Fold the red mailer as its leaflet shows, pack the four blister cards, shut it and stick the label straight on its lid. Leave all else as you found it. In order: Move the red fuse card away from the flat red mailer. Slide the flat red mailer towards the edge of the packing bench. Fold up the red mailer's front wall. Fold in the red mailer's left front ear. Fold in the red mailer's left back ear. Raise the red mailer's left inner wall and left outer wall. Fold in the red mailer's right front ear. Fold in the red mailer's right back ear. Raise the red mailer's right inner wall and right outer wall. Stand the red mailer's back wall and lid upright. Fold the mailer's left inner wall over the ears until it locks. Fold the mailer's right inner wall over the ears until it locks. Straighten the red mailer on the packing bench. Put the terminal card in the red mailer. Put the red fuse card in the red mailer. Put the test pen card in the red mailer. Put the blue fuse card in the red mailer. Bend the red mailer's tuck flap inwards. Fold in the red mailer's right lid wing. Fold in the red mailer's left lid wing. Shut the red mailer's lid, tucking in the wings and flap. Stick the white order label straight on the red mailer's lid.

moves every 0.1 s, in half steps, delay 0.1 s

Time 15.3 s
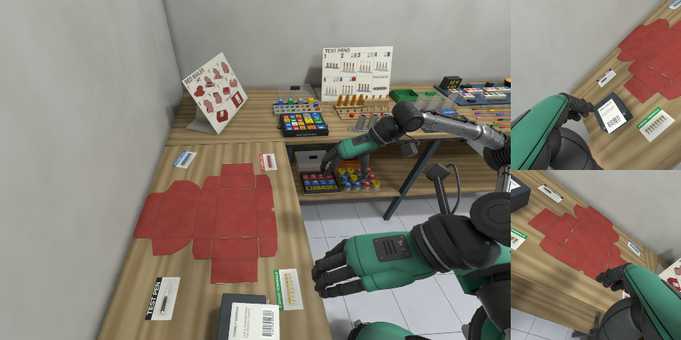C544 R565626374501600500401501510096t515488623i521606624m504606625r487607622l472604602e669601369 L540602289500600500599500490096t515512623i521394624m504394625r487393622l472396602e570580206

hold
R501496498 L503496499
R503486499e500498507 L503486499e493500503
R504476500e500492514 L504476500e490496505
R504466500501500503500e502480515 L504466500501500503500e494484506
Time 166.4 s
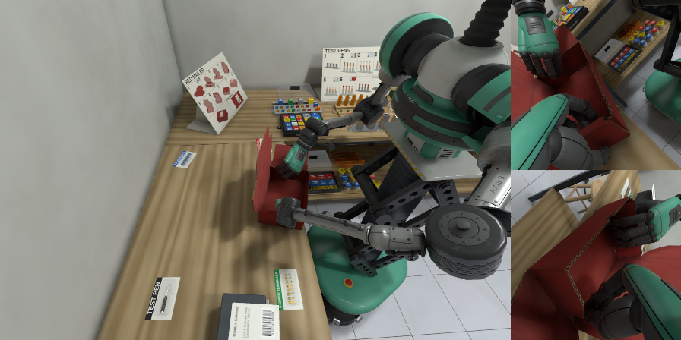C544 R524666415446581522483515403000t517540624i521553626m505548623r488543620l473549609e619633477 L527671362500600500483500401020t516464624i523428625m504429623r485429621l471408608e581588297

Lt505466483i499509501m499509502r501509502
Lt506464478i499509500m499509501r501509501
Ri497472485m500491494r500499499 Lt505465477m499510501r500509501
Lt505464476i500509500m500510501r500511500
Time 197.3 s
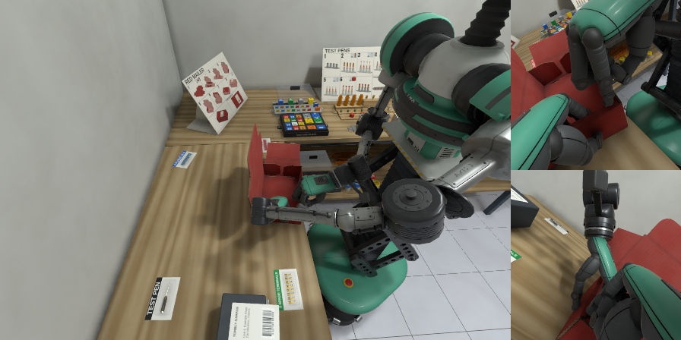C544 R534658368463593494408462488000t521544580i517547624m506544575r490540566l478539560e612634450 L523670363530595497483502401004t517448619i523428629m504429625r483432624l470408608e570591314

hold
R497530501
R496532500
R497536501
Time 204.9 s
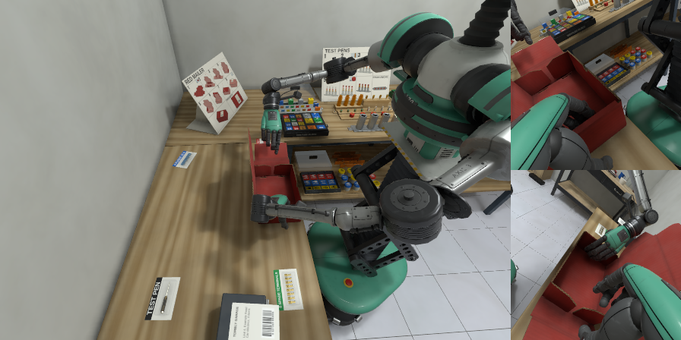C544 R517645435500600491502491400079t515500625i519598627m504588625r487576622l476562607e584600505 L524670365530595496483501401043t515482625i521424626m504424625r487423622l472422610e570591314

Rt500493498m500511499l498526493
Rm500508499r500506499l500510495
Rl500504498
Rt500502501m500499500r501500500l500502499
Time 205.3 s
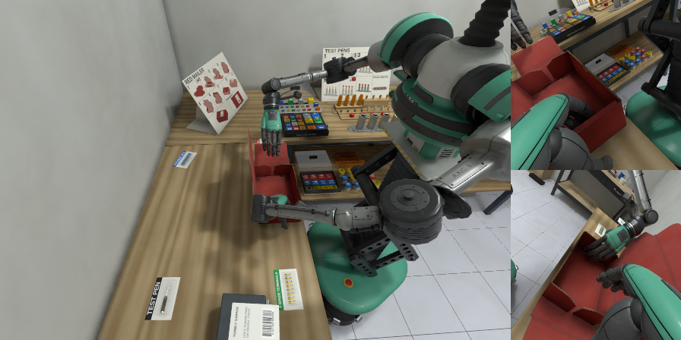C544 R517645435500600491502491400096t515488623i521606624m504606625r487606622l472603603e584600505 L524670365530595496483501401043t515482625i521424626m504424625r487423622l472422610e570591314

R500500512499502502500t500511501i500494501m500493500r500493500l500497502 L500478500500496504500
R500500526497504501500t500516501i500489501m500488500r500488500l500493504 L500446500503492511500e517464447
R501500536497504501500t500513501i500487501m500488500r500489500 L501422498504488517500e524452430
R502502539497506501500i500488500m500488500r500489500l500492504 L504418500503486518500e530454434
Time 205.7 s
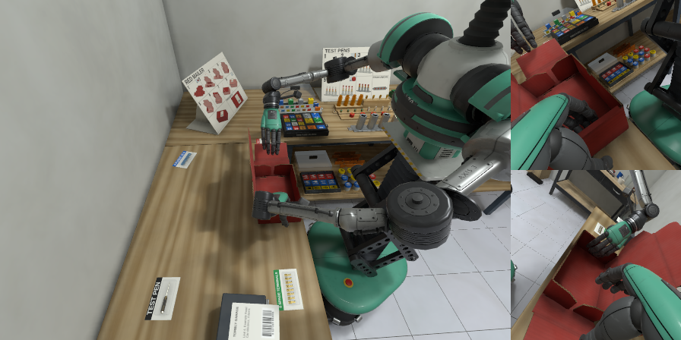C544 R516645438500600490501490400084t515499624i521597625m504597625r487597622l472599605e586599508 L523662365525597498487501401043t515482625i521424626m504424625r487423622l472422610e573585305

R500500538496506500500i500488500m500488500r500489500l500490503 L497434517503486518500
R499500539497506501500t500501498i500489500m500488500r500489500l500489503 L486458541503486518500
R497502538498506499500t500507499i500488500m500488500r500489500l500490501 L478482562504488517500
R497502538498504499500t500509500i500494500m500494500r500489500l500489500 L473498570504488517500
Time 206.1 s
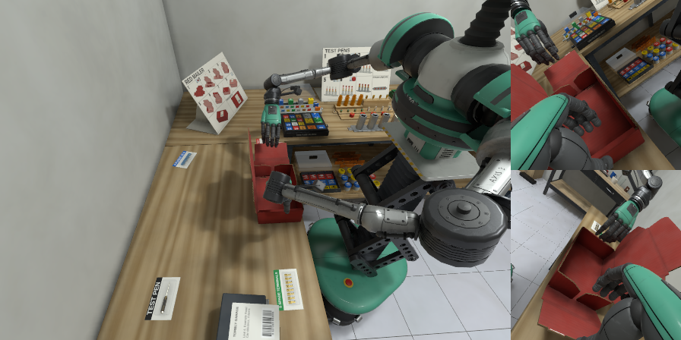C544 R516645447499599488496488401063t515505625i521582625m504582625r488584622l472587609e590597511 L521650371511599501498501400043t515482625i521424626m504424625r487423622l472422610e576580300

R500502538496504500500t500510500i500495500m500495500r500495500l500496500 L474512569503488514500
R500500538497506501500t500505500i500499500m500499500r500496500l500495500 L477524563502490513500e479508534
R501500536497506501500t501510499i500492499m500496499 L486544545501494510500e486516529
R500500538497504501500t500501500i500498500m500498500 L495564520e494530525
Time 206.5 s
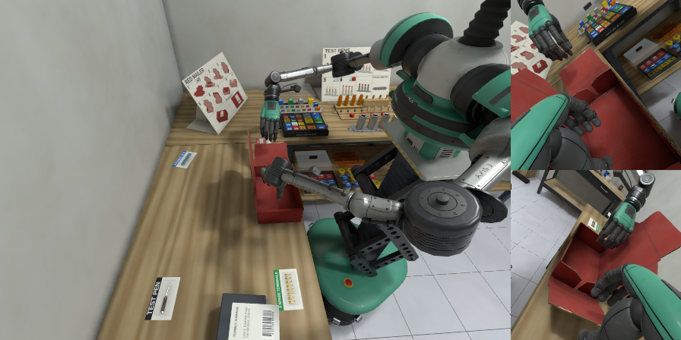C544 R516645455499599485492485401047t515515625i521576625m504576625r488576622l472578609e594596514 L515654386501600503505503400043t515482625i521424626m504424625r487423622l472422610e571583307

R500502538498504499500t500501500m500499500 L499580502e503540521
R498500537497506501500t501516497i500493499m500495499 L499580497e504540524
R499508528496504500500t500502500i500501500m500499500 L501564498e503532521
R500522514496498500500m500501500 L503538499
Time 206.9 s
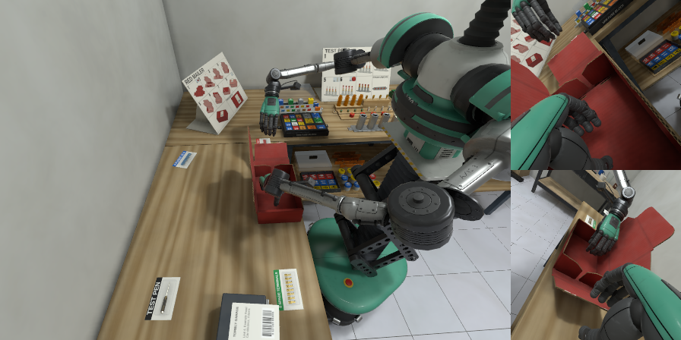C544 R516645463498598483489483402031t516525623i521570625m504572624r488575622l472577609e596594516 L515671386501600504506504400043t515482625i521424626m504424625r487423622l472422610e572591312

R500528504496496500500 L502520501
R501530503496496500500 L501516498
R499522502497496501500 L502520497t499500500
R497510501
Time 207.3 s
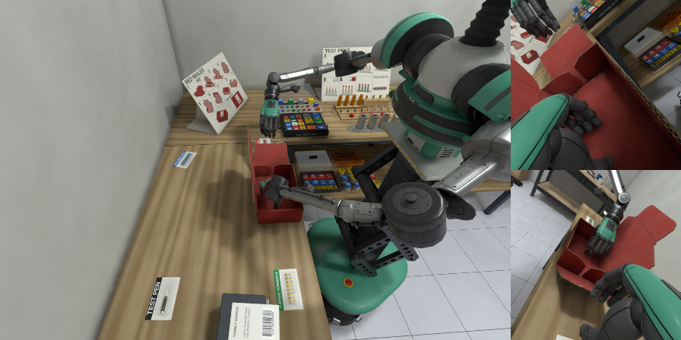C544 R516651464498598479491479403040t515520624i521574625m504574625r488575622l472577609e595597514 L515673387500600503506503400044t516483624i521424626m504424625r487423622l472422610e571592313

hold
hold
Lt498499500
hold
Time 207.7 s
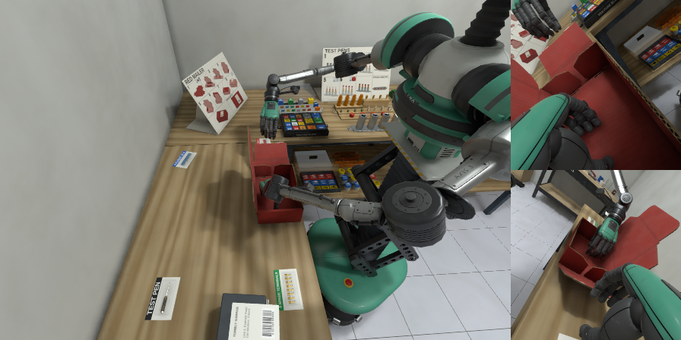C544 R516652464498598479492479403040t515520624i521574625m504575625r488575622l472577609e595598514 L515673387500600502506502400043t516483624i521424626m504424625r487423622l472422610e571592313

hold
R496500500 Lt497500501
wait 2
R496506500
R494528499493496500500
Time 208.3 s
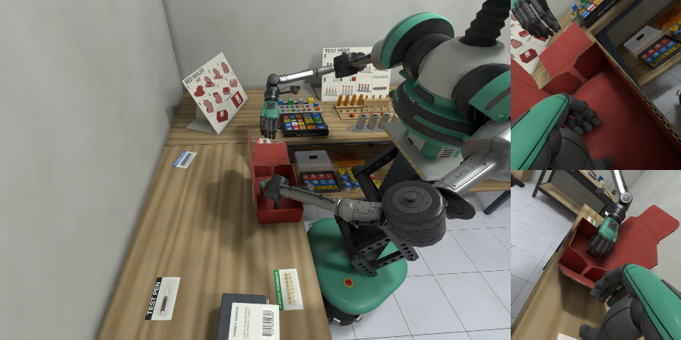C544 R516652464498598479492479403040t515520624i521574625m504575625r488575622l472577609e595598514 L515673387500600502506502400044t516483624i521424626m504424625r487423622l472422610e571592313

R493548496488490500500 Lt497499501
R496534476488490500500
R497504456493494500500
R499484445497494501500m500502501 Lt496499500
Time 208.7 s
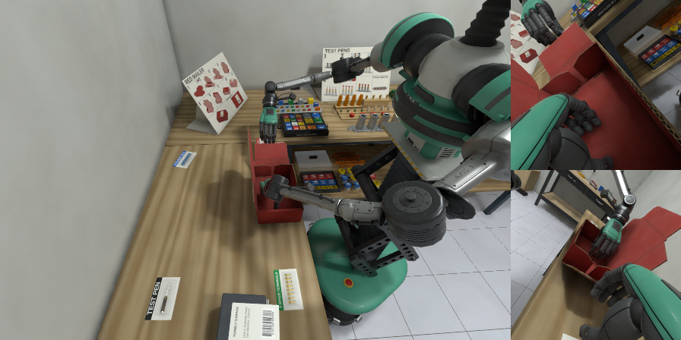C544 R515658461499596472497472404038t515520624i521574625m504570624r488575622l472577609e593602509 L515673387500600502506502400044t516483625i521424626m504424625r487423622l472422610e571592313

R501482437501492498500m500507503
R501494427504492498500m500510504 L500520496
R502508421508494498500m499512504
R504522418512494496500i501504501m499514505e479510480 Lt499493499
